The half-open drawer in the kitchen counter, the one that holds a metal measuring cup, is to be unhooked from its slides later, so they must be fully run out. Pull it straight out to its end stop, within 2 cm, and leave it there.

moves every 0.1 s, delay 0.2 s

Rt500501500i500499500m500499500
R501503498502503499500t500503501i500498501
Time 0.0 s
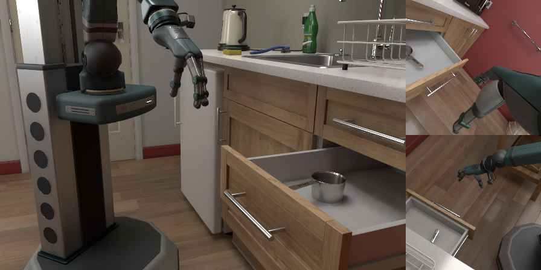C515 R492530428501600501553500415096t515488623i521606624m504606625e432435516

R504509495506509497500t500514504i500490503m500493501
R507515490511515495500t500505501i500495501m500495500
R509520487514519494500t500503500i500496500m500496500
R509523486515522494500t500500499i500501499m500496500
R509523486515524494500t500502499i500502498m500496499
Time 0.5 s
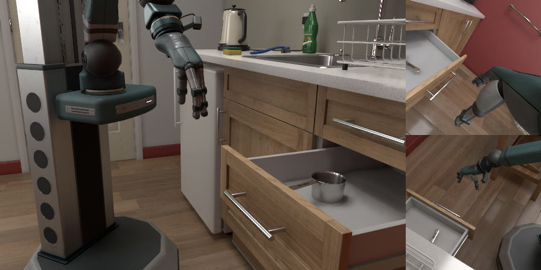C515 R496536425509599514535511407087t515496625i521596627m504600626e437438509

R509523485514524495500t500504500i500497498m500496500
R508522484514524496500t500504500i500499498m500494500
R508522484513525496500t500505500i500510497
R507521485513525497500t500506500m500494500
R507520486512525498500t500502500i500501500m500499500
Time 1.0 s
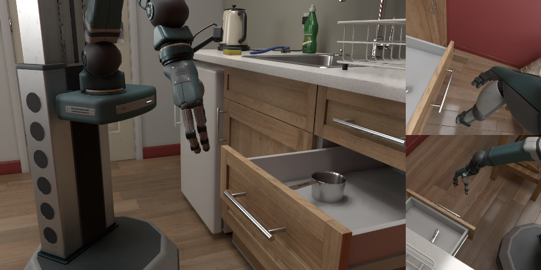C515 R501548418529590532492536407078t515501624i521596626m504593625e445446494

R507520486512526499500t500511501i500484502m500497500
R507519487512526499500t500505500i500493500m500494500
R507519488511526500500t500510500i500491500m500488500
R508519489510526501500t500507499i500493499m500489500
R508519492510526502500t500502500i500490500m500495500
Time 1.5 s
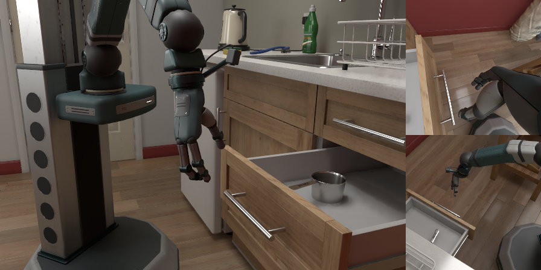C515 R506558411547582533453555431062t515511625i521591626m504584625e452457482

R509519495510524503500t500502500i500490500m500497500
R510518498509522504500t500506499i500497500m500496499
R510517500507519504500t501520496i500491499m500492498
R508514502505515503500t500504499i500495499m500498499
R506509503503509502500t500494501i500499500m500503501
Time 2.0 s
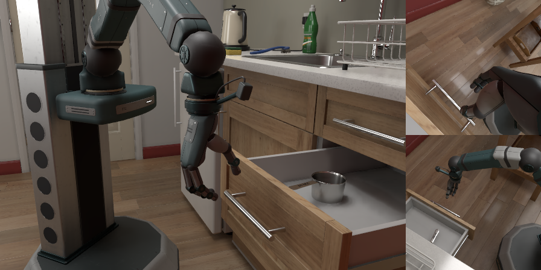C515 R511568408555580525427560468040t516522623i521578626m504575624e459469474

R503503502501504501500
R500500500
hold
Rt500502500i500499500m500499500
R504506502500499500500t500504500i500498500
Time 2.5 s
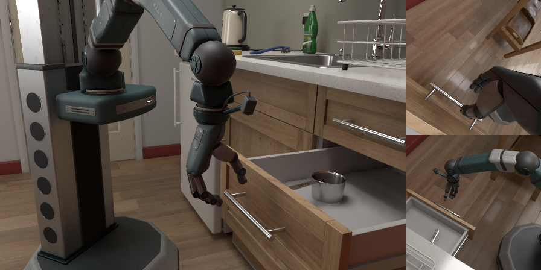C515 R513571408555580522423559477046t515517624i521577625m504577625e461472473

R511517505500498500500t500512498i500493499m500496499
R516525507500497500500t500503500i500498500m500498500
R518528508500496500500t501513498i500491499m500494499
R516525507500497500500t500500501i500497501m500496501
R512520506500498500500t500497500i500499500m500498500
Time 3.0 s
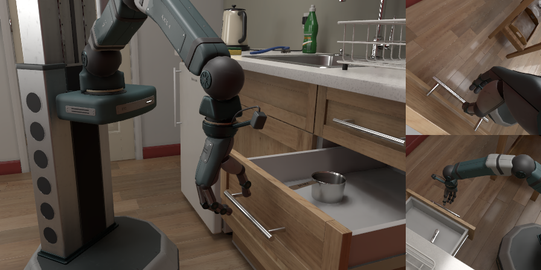C515 R519580411554580525424559473032t516525624i521572625m504574625e466477472

R509513504t500506499i500495499m500497500
R506508503500499500500t500499500i500499500m500499500
Rt500509498i500493499m500496499
R500502500t501518495i500487497m500493498
R500500500t500502500i500498500m500498500
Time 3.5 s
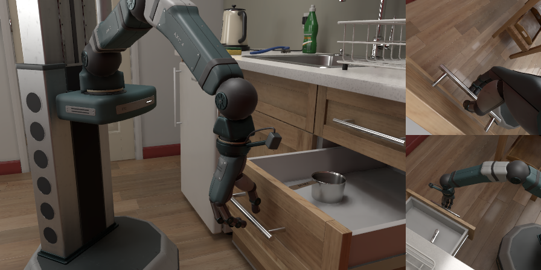C515 R523587413553581526424559472024t516529623i521566625m504569625e469482472

Rt501510497i500494498m500495499
Rt499489503i500501502m500498501
Rm500497501
Ri500500502m500497501
Rt500496501i500496501m500496501
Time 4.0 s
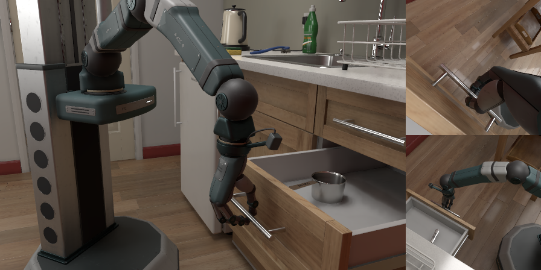C515 R523587413553581526424559472015t515532623i521559625m504563625e469482472

Ri500495500m500495500
Ri500493500m500495500
Ri500494500m500494500
Ri500498499m500495500
R500500500m500495500
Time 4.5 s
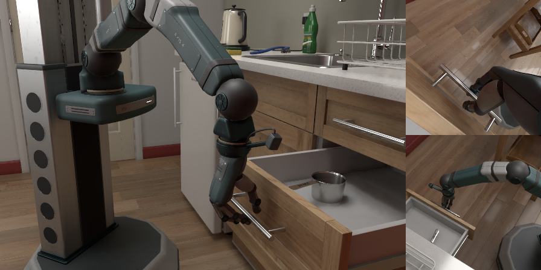C515 R523587413553581526424559472013t515527624i521555627m504556626e469482472

Rt501517495i499485494m500496497
Rt503531489i498477489m500493495
Rt504537482i497472484m501491493
Rt504531485i497475486m501493496
Rt504530485i497474485m500492496
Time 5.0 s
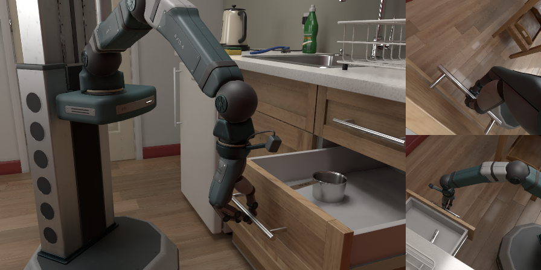C515 R523588413553581526424559472000t516538622i521548625m505549622e469483472

R497497499
R491497497i496473484m500492496
R483497494t504530484
R474497490
R467497487500499499500
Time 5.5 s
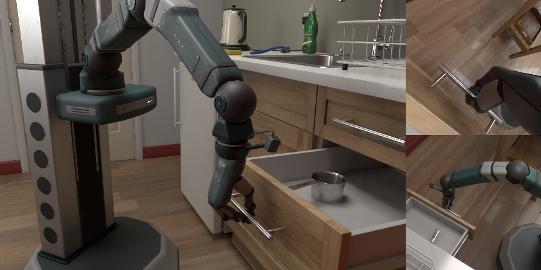C515 R521588413553581526424559472000t516538622i522548625m505547622e468482471

R460497485
R456497484
R455497483
R455497483
R454497483499500499500
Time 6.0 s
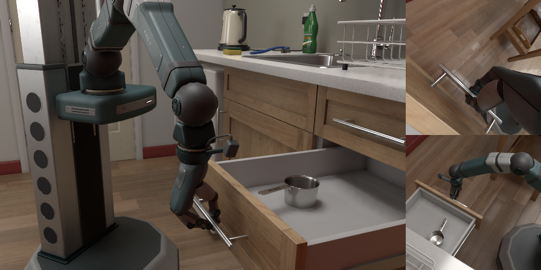C515 R500588405554580527425560472000t516539622i522548625m506547622e458478467

R456497484
R464497487
R472497490
R479497493
R484497494
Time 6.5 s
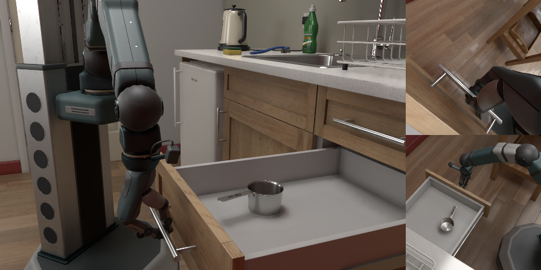C515 R480588397554580526425560472000t516539622i522548625m506547622e447477463

R487497496
R489497497
R490496497
R490496497t504533483i496475486
hold
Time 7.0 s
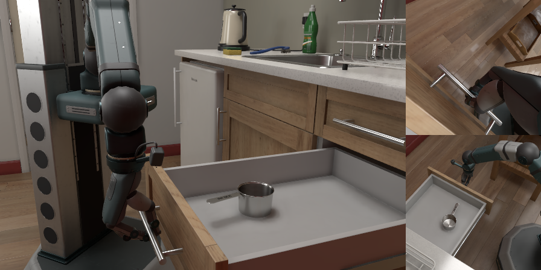C515 R477588396554580527426560471000t516536622i521547624m506546622e445477462

hold
Rt502525490i497482491m499496498
Rt501509498i499495498m500499500
Rt500500499i500501501m500502500
Rt500500499i500504501m501503500
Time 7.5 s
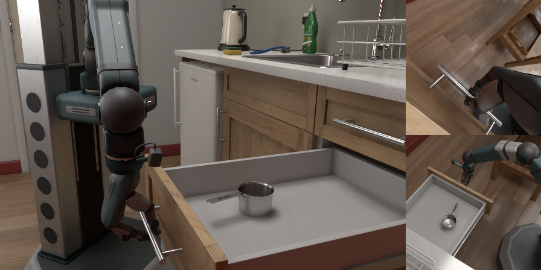C515 R476588396554580526425560471000t516532624i521546624m505546623e445477462

Rt499501498i501508502m501507500
R498498499500500500500t499496499i501522501m501519502
R500499500t499496499i500524500m499517502
Rt499496499i500514498
R501500501t499498500i500505499
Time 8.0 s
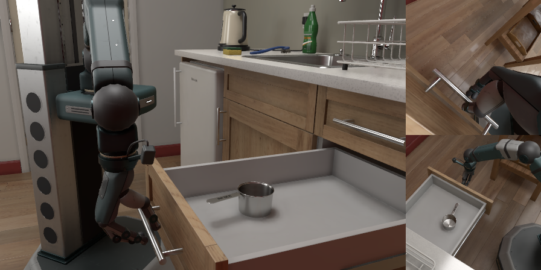C515 R474587395555580526426560472026t515522624i522563626m506563625e444476462

Rt500503500m499502500
Rt500506501i500499501
hold
hold
hold
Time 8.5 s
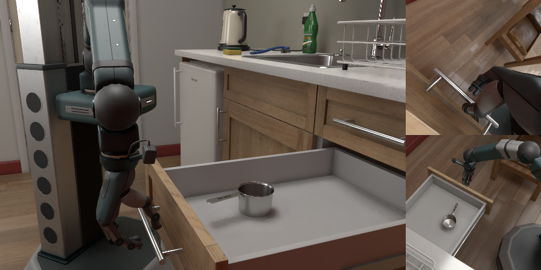C515 R475587395555580526426560471028t515525624i521568626m504567625e444476462

R498499499t500498500i500503500m500503500
R495494498500501500500
R491488496500502500500t500495500i500506500m500505501
R486480494500503500500t500496500
R482474492500504500500t500495500i500505500m500505500
R479470491500504500500
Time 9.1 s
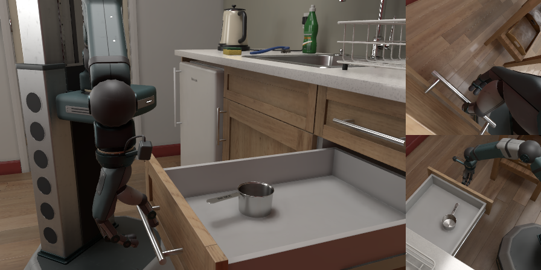C515 R472583394555580525425560473035t515522624i521572626m504572625e442474463

R480470490500504500500t500496500i500503500m500504500
R483475492500504500500
R487482494
R493490497500501500500
hold
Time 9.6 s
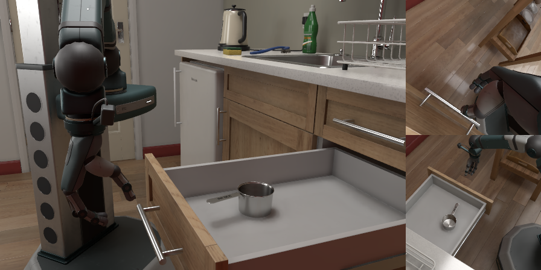C515 R462569389557580520423560479046t515516624i521577626m504577626e436468465

hold
hold
hold
hold
hold
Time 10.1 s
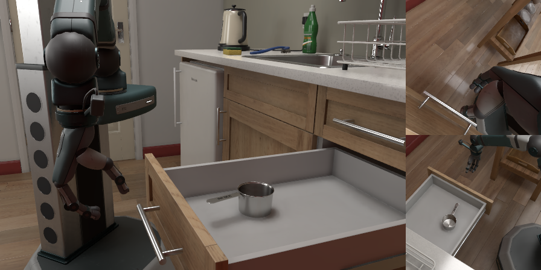C515 R461567389557580520423560479046t515516624i521577626m504577626e436468465

hold
hold
hold
hold
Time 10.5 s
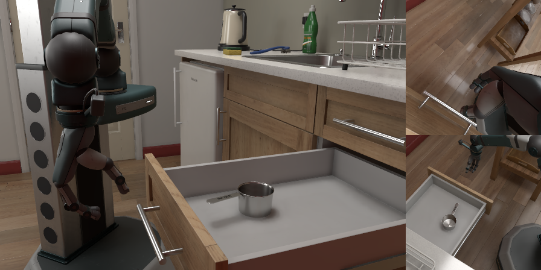C515 R461567389557580520423560479046t515516624i521577626m504577626e436468465

hold
hold
hold
hold
hold
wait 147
done
